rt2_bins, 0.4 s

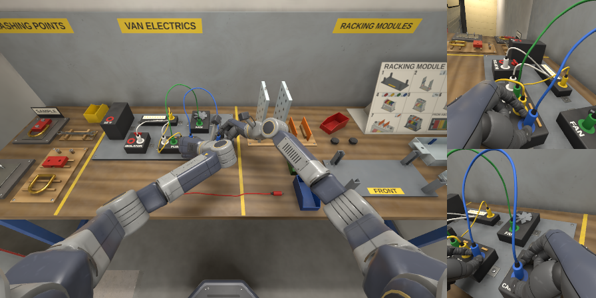R 641 16 72, -11 71 -69, 98 18 2, 9, tips 17 30 124, 15 65 126, 6 45 62, -10 43 56, -22 42 51. L 635 129 62, 73 9 -68, 1 -99 -12, 4, tips 16 -36 123, 20 -63 125, 7 -45 62, -10 -43 56, -22 -42 51. Base. Head 0 49. Camera 113 0 612, 66 0 -75, 0 -100 0

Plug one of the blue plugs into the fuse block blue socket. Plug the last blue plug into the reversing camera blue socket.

0 128 128 133 128 128 128 230 127 127 128 128 128 128 128 127 134 128 126 132 129 127 132 130 128 135 123 128 128 246 128 128 128 128 128 128 128 128 128 128 128 128 128 128 128 128 128 128 128 128
